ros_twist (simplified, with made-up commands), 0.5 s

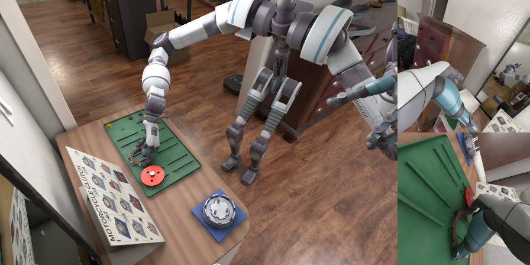R 780 -239 20, 54 -26 -80, 44 90 0, 72, tips 21 -6 153, 21 119 155, 8 54 84. L 598 408 557, 67 -50 -54, -64 -76 -9, 119, tips 21 13 152, 30 -130 154, 6 -130 154. Base. Camera 1135 363 899, -54 -41 -73, -64 76 5

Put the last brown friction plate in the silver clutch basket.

right_twist: {linear: {x: -0.004, y: 0.061, z: 0.100}, angular: {x: 0.00, y: 0.00, z: 0.14}}
right_gripper: {position: 0.057}
right_thumb: {thumb_x: 0.000, thumb_y: 0.000, thumb_z: 0.000}
right_index: {index_x: 0.000, index_y: 0.000, index_z: 0.000}
right_middle: {middle_x: 0.000, middle_y: 0.001, middle_z: -0.003}
left_twist: {linear: {x: 0.000, y: 0.000, z: 0.000}, angular: {x: 0.00, y: 0.00, z: 0.00}}
left_gripper: {position: 0.119}
left_thumb: {thumb_x: 0.000, thumb_y: 0.000, thumb_z: 0.000}
left_index: {index_x: 0.000, index_y: 0.000, index_z: 0.000}
left_middle: {middle_x: 0.000, middle_y: 0.000, middle_z: 0.000}
cmd_vel: {linear: {x: 0.000, y: 0.000}, angular: {z: 0.000}}
